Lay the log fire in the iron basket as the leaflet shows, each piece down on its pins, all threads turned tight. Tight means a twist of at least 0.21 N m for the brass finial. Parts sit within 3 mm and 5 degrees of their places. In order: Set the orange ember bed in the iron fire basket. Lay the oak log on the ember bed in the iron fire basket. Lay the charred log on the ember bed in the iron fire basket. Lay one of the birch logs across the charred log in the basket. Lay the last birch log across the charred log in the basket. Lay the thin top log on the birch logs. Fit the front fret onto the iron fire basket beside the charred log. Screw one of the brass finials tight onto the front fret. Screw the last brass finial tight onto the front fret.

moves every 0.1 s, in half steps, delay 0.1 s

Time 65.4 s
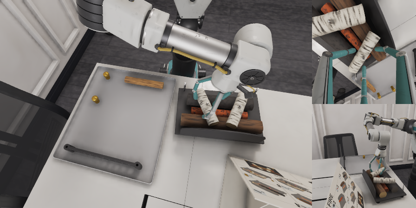C562 R539644321482598496405482475070t500464700i538522700m462522699e467551343

R402422523464542465500t500519495i479488495m520488495e326450574
R380448513463554462500t500500499i498499500m501499500e310472590
R376472514468562460500t500491502m496502502e313494599
R383490527475566460500
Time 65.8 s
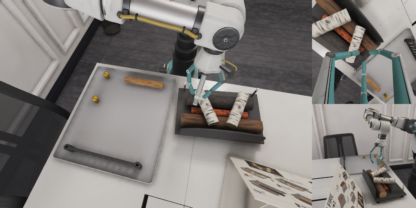C562 R527631323495598481400494496037t500476697i522513697m478513697e445543352

R400496542479570460500t500497501
R416498558484572463500
R429500567491574465500
R438502570495576466500
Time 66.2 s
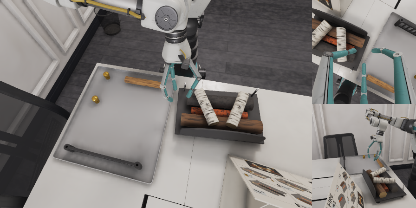C562 R511630327507594468406517531058t500465700i530518699m470517700e421545368

R443504573500576468500e423524581
R446506574505578469500e434524578
R448506573512578473500e443524571
R448506573517578476500e448524569
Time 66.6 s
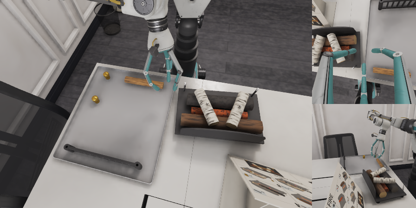C562 R501630338510592463431533564058t500465700i530518699m470517700e409549380

R446508574522578478500e453522570
R445512578526578481500
R439518580531578484500
R434526584534576489500
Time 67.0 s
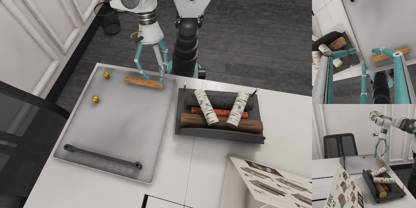C562 R492632350508595469468532589058t500465700i530518699m470517700e401552390

R428544584539572492500
R429564579541566497500
R443578558540554500500
R462582537537542503500
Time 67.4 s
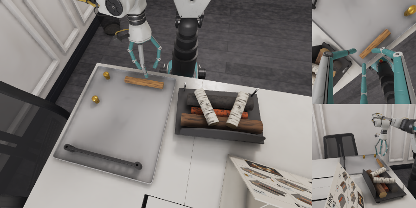C562 R481638363504599485507515599058t500465700i530518699m470517700e395558402

R481560519526526502500
hold
R499512504
hold
